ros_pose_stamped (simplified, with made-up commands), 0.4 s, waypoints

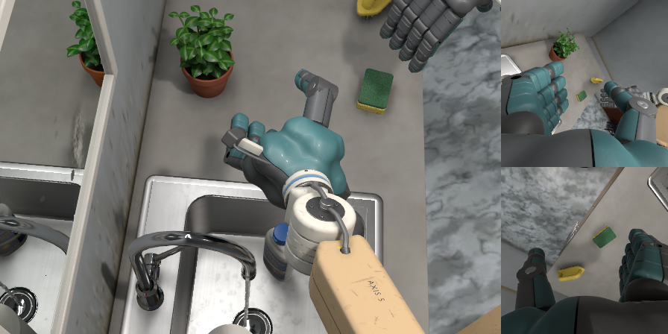R 667 11 223, 0 0 -100, 0 100 0, 156, tips 0 -96 181, 43 93 184, 14 93 184, -14 93 184, -43 93 184. L 586 416 372, 80 -38 -47, 11 -68 72, 76, tips 0 53 180, 43 -48 184, 14 -48 184, -14 -48 184, -43 -48 184. Camera 177 749 1249, 37 -25 -89, -52 -85 2
right_pose: {position: {x: 0.6670, y: 0.0110, z: 0.2232}, orientation: {x: -0.001, y: -1.000, z: 0.001, w: 0.001}}
right_gripper: {position: 0.1564}
right_thumb: {thumb_x: 0.0000, thumb_y: -0.0958, thumb_z: 0.1806}
right_index: {index_x: 0.0427, index_y: 0.0929, index_z: 0.1837}
right_middle: {middle_x: 0.0142, middle_y: 0.0929, middle_z: 0.1837}
right_ring: {ring_x: -0.0142, ring_y: 0.0929, ring_z: 0.1837}
right_little: {little_x: -0.0427, little_y: 0.0929, little_z: 0.1837}
left_pose: {position: {x: 0.5864, y: 0.4164, z: 0.3723}, orientation: {x: 0.829, y: 0.222, z: 0.392, w: 0.331}}
left_gripper: {position: 0.0761}
left_thumb: {thumb_x: 0.0000, thumb_y: 0.0534, thumb_z: 0.1803}
left_index: {index_x: 0.0427, index_y: -0.0485, index_z: 0.1838}
left_middle: {middle_x: 0.0142, middle_y: -0.0485, middle_z: 0.1838}
left_ring: {ring_x: -0.0142, ring_y: -0.0485, ring_z: 0.1838}
left_little: {little_x: -0.0427, little_y: -0.0485, little_z: 0.1838}

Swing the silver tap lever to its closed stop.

right_pose: {position: {x: 0.6672, y: 0.0110, z: 0.2232}, orientation: {x: -0.001, y: -1.000, z: 0.002, w: 0.001}}
left_pose: {position: {x: 0.6048, y: 0.4516, z: 0.3648}, orientation: {x: 0.704, y: 0.390, z: 0.496, w: 0.326}}
left_gripper: {position: 0.0740}
left_thumb: {thumb_x: 0.0000, thumb_y: 0.0512, thumb_z: 0.1806}
left_index: {index_x: 0.0427, index_y: -0.0485, index_z: 0.1839}
left_middle: {middle_x: 0.0142, middle_y: -0.0485, middle_z: 0.1839}
left_ring: {ring_x: -0.0142, ring_y: -0.0485, ring_z: 0.1839}
left_little: {little_x: -0.0427, little_y: -0.0485, little_z: 0.1839}
